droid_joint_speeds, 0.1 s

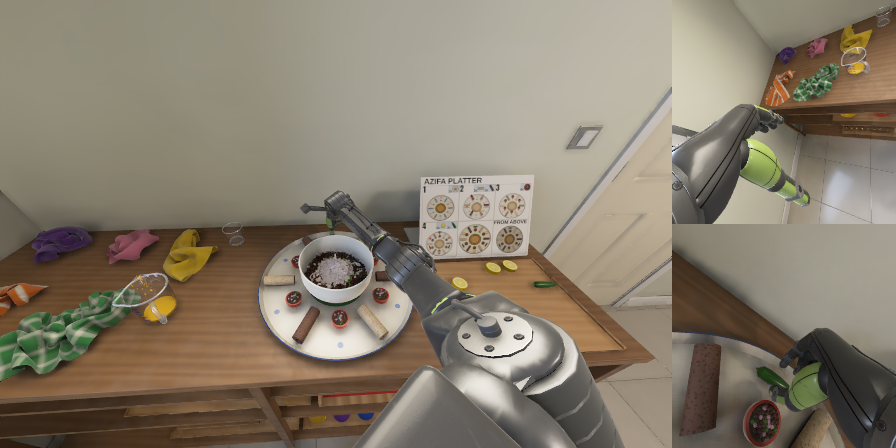R joints 46 37 -23 58 20 -67 37, 625 -485 54, 0 -1 -100, 80 -61 0, 16, tips 15 25 125, 16 69 126, 6 43 74, -10 41 63, -22 40 57. L joints 49 112 -5 108 113 -91 15, 293 440 468, 0 0 -100, -100 0 0, 96, tips 15 12 123, 21 -106 124, 4 -106 125, -13 -107 122, -28 -104 102. Torso joints 461. Base. Head -40 37. Camera 89 -55 614, 61 -51 -61, -64 -77 0

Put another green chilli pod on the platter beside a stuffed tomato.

[-0.47, 0.59, 0.10, 0.79, 0.37, -0.26, 0.10, 0.83, 0.000, 0.000, 0.000, 0.000, 0.000, 0.000, 0.000, 0.000, 0.000, 0.000, 0.000, 0.012, 0.000, 0.000, 0.000, 0.01, -0.01, -0.01, 0.01, -0.01, 0.00, 0.00, 0.00, 0.000, 0.000, 0.000, 0.000, 0.000, 0.000, 0.000, 0.000, 0.000, 0.000, 0.000, 0.000, 0.000, 0.000, 0.000, 0.003, 0.000, 0.000, 0.00, 0.00, 0.00]
